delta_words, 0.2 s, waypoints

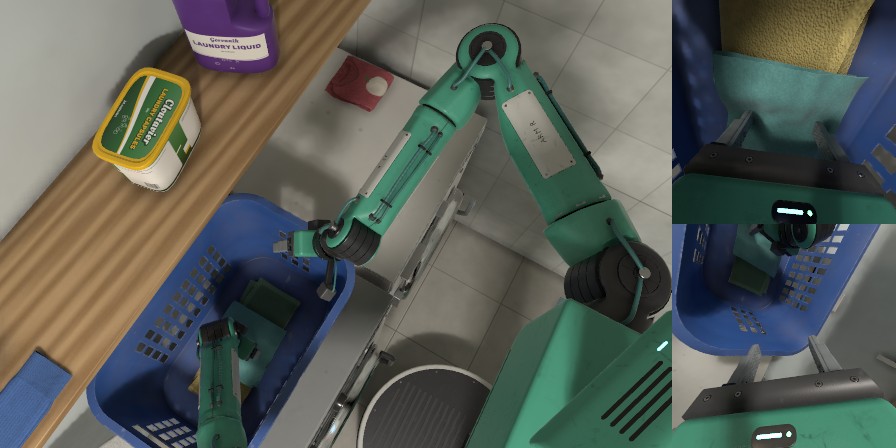R -100 1024 350, -55 81 21, -83 -53 -16, 70. L -267 1373 212, 3 100 8, -86 -1 50, 89. Base. Camera 1403, -2 93 36, 100 2 0

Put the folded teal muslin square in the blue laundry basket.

R right 0 tipaway 0 L left 1 down 4 tipaway 0 B500500500
